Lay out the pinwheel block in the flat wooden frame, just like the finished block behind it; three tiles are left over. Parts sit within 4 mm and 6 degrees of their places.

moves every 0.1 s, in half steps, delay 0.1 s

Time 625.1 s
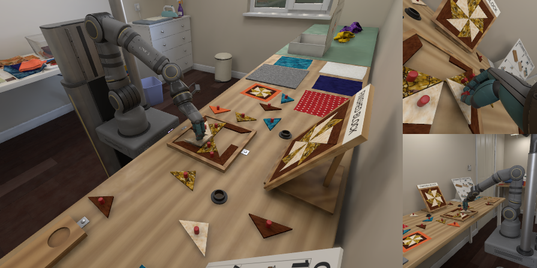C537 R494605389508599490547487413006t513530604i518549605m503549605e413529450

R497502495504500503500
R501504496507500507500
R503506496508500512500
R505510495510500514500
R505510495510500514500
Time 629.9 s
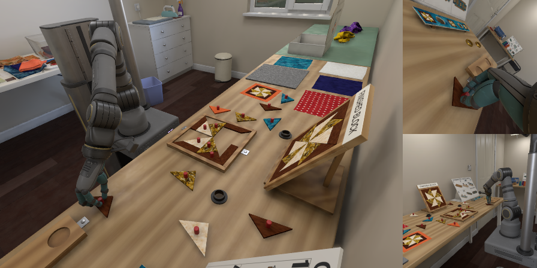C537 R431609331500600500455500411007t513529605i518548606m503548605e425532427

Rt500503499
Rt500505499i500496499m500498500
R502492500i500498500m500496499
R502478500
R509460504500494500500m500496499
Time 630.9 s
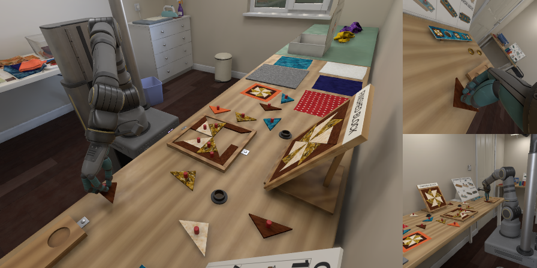C537 R438599335500600500465500406004t513530604i517544605m503549605e422530433

R603488561500452500500
R605496562502452500500
R605500562502452500500
R605500560500452500500
R605500562500452500500
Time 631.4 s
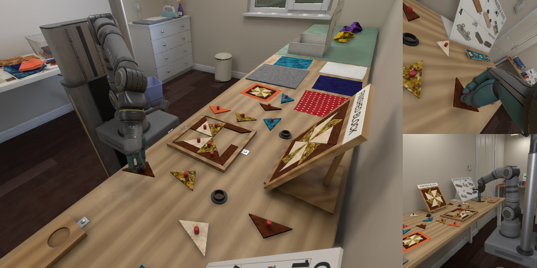C537 R461596350499600500503500400004t513530604i517544605m503549605e419529442

R605500562500452498500
R603500561502452498500
R603500561502452500500
R603500559500452500500
R605500560500452500500
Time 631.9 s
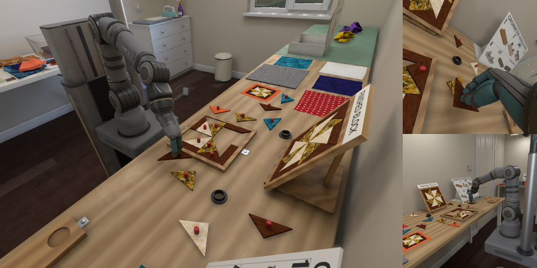C537 R483596363499600500538500407004t513530604i517544605m503549605e420529442

R603500561500452498500
R603500561502452498500
R603500561500450498500t498504498
R603500561500450500500
R605500562500452500500
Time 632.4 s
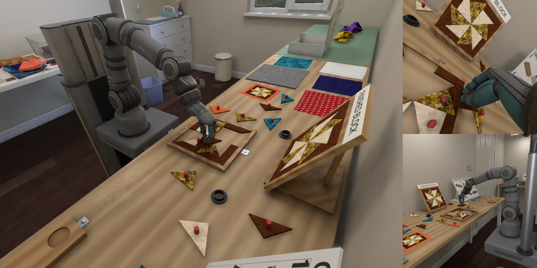C537 R505596377500600500568500426004t513530604i517544605m503549605e425530439

R605502562500452500500t499503500i500498500m501498499
R597506556500454498500
R586512550500458498500
R570518541500468498500
R550522529502478500500t500503499i500501500
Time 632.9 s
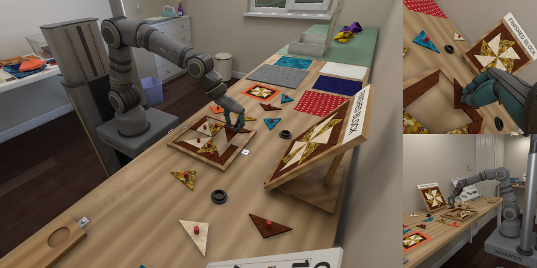C537 R525597389500600500588500453004t512530605i518542605m504550606e435532435

R529520518502486500500t500502499i500502500
R515512507t501501499m500498499
hold
R500500498500500498500t500503499i500499500m500497499
hold
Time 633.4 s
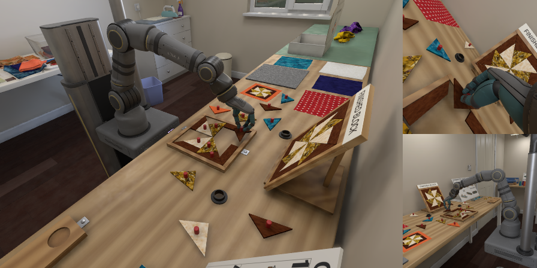C537 R531600392499600500592501460005t513529604i518544605m504549605e438534433

hold
R500512500495508505500t500504499i500498499m500497499
R502522502492514513500
R504530503493514517500
R504528501495508517500m500496498
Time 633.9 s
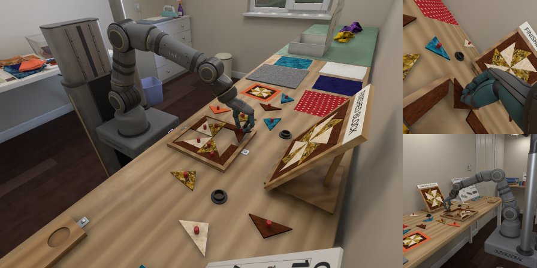C537 R531602393497600498590502457003t513530604i518542604m504549606e438534433

R506520501498504512500
R508510503
R508504503500500500500
R506502503501500496500
R502504502500500490500
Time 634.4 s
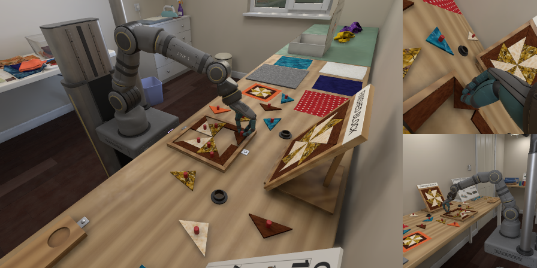C537 R532606393490599496588507454003t513530604i518542604m503549605e443536433

R498506502501500484500
R494508499501500482500t499503499i500501501
R494510497501500482500
R496506497i500499500m500497499
hold
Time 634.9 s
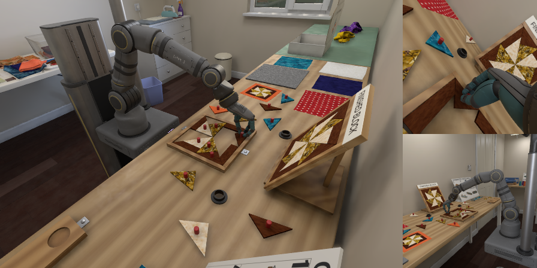C537 R532607393501600497589498454003t513530604i518543605m503549605e439534434

R498502500500500498500
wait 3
R500498498t500501500m500499500
Rt500499500m500499500
R500496498i500501500m500501500
R498494498t500498500i500502500m500502500
